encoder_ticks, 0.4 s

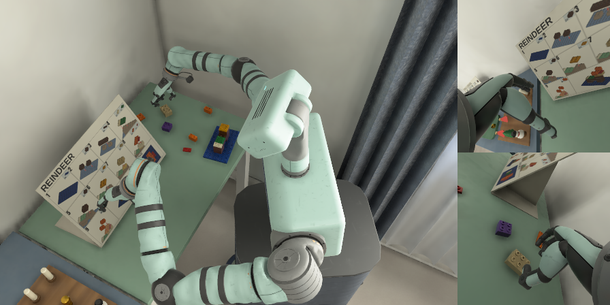R joints 16 70 -6 54 130 -76 -48, 434 -608 57, -3 2 -100, 85 52 -1, 28, tips 13 11 91, 13 67 91, 6 36 62. L joints 75 14 -48 95 76 -132 118, 518 -56 229, 0 0 -100, -100 0 0, 81, tips 13 10 103, 18 -89 104, 3 -89 105. Torso joints 222. Base. Camera 237 546 1303, -3 -58 -81, -100 6 0
2228,2847,1978,2667,3522,1187,1500,28,13,11,91,13,67,91,6,36,62,2901,2212,1500,3128,2918,541,3389,81,13,10,103,18,-89,104,3,-89,105,222,0,0,2048

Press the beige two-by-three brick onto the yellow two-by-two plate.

2251,2823,1975,2626,3490,1223,1479,29,13,11,91,13,67,91,6,36,62,2901,2212,1500,3128,2919,541,3389,81,13,10,103,18,-89,104,3,-89,105,222,0,0,2048
